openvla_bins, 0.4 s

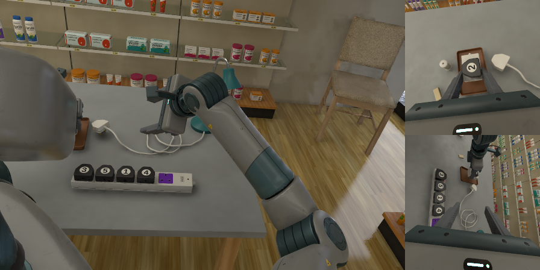R -139 -53 832, -56 10 82, 17 -96 24, 76. L -435 -30 1027, -19 32 93, 98 1 19, 54. Camera 691, 13 -80 -59

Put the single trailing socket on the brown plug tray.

128 128 128 128 128 128 152 125 144 140 129 125 129 89
